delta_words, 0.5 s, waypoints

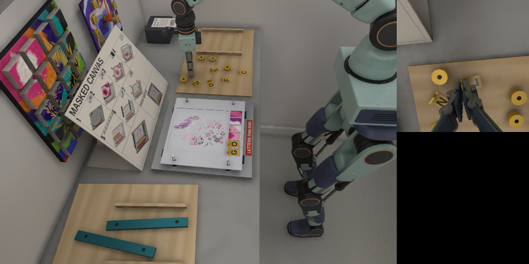R -77 763 926, 0 100 -1, -4 1 100, 3. Base. Camera 799, -5 78 62, 100 6 0

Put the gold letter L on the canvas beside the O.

R right 12 up 59 near 30 cw 9 close 3 B500500500
